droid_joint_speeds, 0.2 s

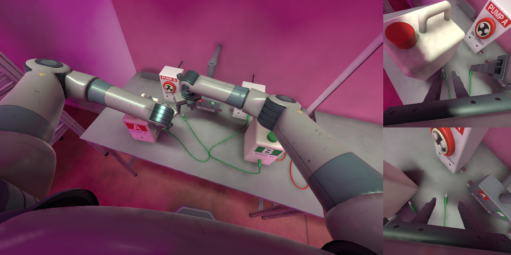R joints 68 0 -85 70 57 -74 40, 675 146 90, 23 16 -96, 53 -85 -1, 70. L joints 79 39 -112 127 37 -91 155, 547 229 114, 47 23 -85, 77 -58 27, 31. Torso joints 855. Base. Camera 128 15 728, 56 10 -82, 17 -99 0

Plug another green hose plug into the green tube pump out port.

[-0.09, -0.04, -0.05, -0.10, -0.10, 0.10, -0.05, 0.45, -0.02, 0.00, 0.00, -0.01, -0.01, 0.00, 0.00, 0.76, 0.000, 0.000, 0.000, 0.00]
